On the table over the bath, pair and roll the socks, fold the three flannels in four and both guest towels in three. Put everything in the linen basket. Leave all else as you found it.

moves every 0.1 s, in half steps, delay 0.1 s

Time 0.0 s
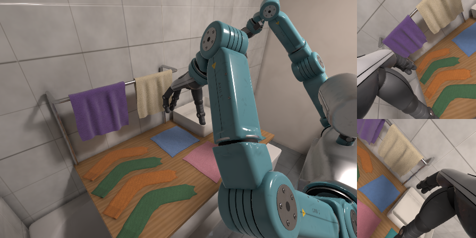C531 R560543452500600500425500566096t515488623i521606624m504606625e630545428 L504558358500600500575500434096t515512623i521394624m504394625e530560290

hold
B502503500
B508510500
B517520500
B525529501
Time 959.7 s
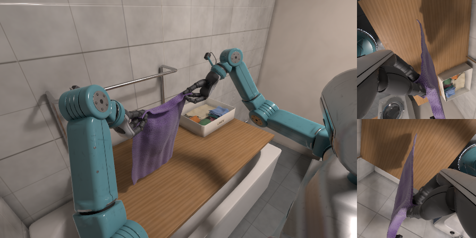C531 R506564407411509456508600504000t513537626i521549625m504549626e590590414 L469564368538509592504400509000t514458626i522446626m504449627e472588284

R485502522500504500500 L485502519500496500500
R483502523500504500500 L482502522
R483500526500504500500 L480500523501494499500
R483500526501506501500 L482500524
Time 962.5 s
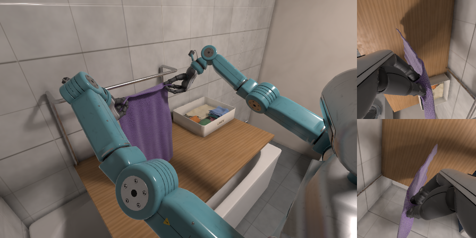C531 R486565435404507472507600502000t513537626i521549625m504550626e579567403 L448565395523507597502400507000t514458626i522446626m504449627e485567304

hold
hold
hold
hold
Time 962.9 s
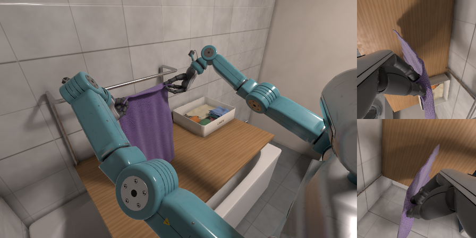C531 R486565435404507472507600502000t513537626i521549625m504550626e579567403 L448565395523507597502400507000t514458626i522446626m504449627e485567304

L497498500
hold
hold
hold
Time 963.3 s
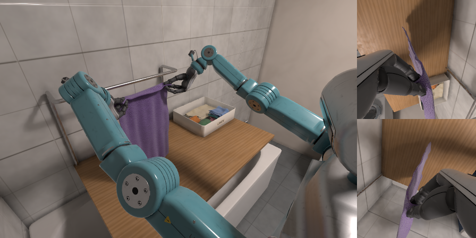C531 R486565435404507472507600502000t513537626i521549625m504550626e579567404 L448565395523507597501400507000t514458626i522446626m504449627e485566304

hold
hold
hold
hold
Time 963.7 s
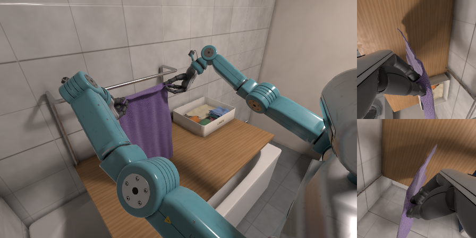C531 R486565435404507472507600502000t513537626i521549625m504550626e579567403 L448565395523507597502400507000t514458626i522446626m504449627e485566304

R503508497501500499500 L503508497
R506516495500500497500 L506518495497500500500
R509526492502500496500 L508528491496500501500
R513530488502500496500 L512530487496500501500
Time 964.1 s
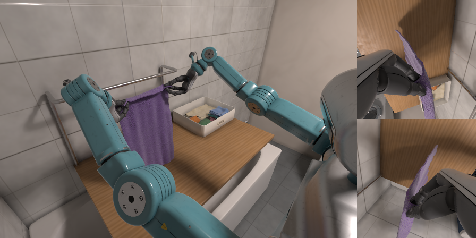C531 R487568434404509472508600503000t513537626i521549625m504550626e580573406 L449568394523509597502400509000t514458626i522446626m504449627e482572302

R518534484500498494500 L517534483496500501500
R521532481500498494500 L520532480493502501500
R524530479502498493500 L523530477493502501500
R527528479503498495500 L524528476496502501500
